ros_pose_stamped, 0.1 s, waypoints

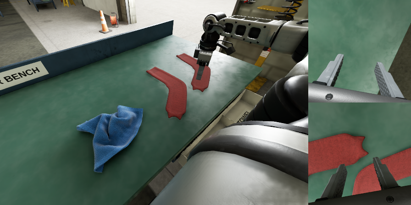R 341 -571 305, 0 0 -100, -41 91 0, 50. L 372 273 431, 0 0 -100, -100 -1 0, 59. Base. Head -43 46. Camera 99 -55 658, 51 -48 -72, -68 -73 0
right_pose: {position: {x: 0.3411, y: -0.5710, z: 0.3052}, orientation: {x: -0.208, y: 0.978, z: 0.001, w: 0.001}}
right_gripper: {position: 0.0496}
left_pose: {position: {x: 0.3720, y: 0.2727, z: 0.4306}, orientation: {x: -0.712, y: 0.702, z: 0.001, w: 0.000}}
left_gripper: {position: 0.0587}
base: {forward: 0.0000, left: 0.0000, turn_left: 0.000}
head: {pan: -0.751, tilt: 0.799}

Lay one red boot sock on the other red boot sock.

right_pose: {position: {x: 0.3382, y: -0.5898, z: 0.2685}, orientation: {x: -0.240, y: 0.971, z: -0.002, w: 0.002}}
left_pose: {position: {x: 0.3731, y: 0.2722, z: 0.4301}, orientation: {x: -0.712, y: 0.703, z: 0.007, w: -0.005}}
base: {forward: 0.0002, left: 0.0000, turn_left: 0.000}
head: {pan: -0.742, tilt: 0.802}
